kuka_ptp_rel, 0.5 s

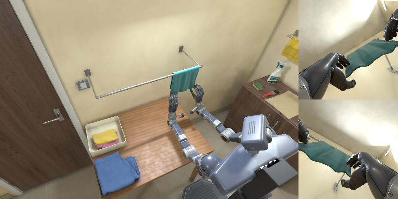R joints 0 47 -14 44 5 69 -1, 695 -110 1148, 84 18 52, -53 0 85, 51, tips 15 14 125, 21 80 126, 4 80 126, -12 81 122, -27 83 109. L joints -14 49 14 39 -17 72 3, 700 82 1141, 84 -16 52, 53 1 -85, 52, tips 15 -13 124, 21 -80 126, 4 -80 125, -13 -81 122, -28 -83 109. Torso joints 528. Base. Camera -152 697 2159, 63 -30 -72, -43 -90 0

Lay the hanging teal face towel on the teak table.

R: PTP_REL {A1 -0.23, A2 2.04, A3 0.08, A4 -2.38, A5 0.01, A6 0.60, A7 0.25}
L: PTP_REL {A1 0.38, A2 1.61, A3 -0.15, A4 -1.72, A5 -0.13, A6 0.06, A7 -0.06}
L: GRIP(52.1)
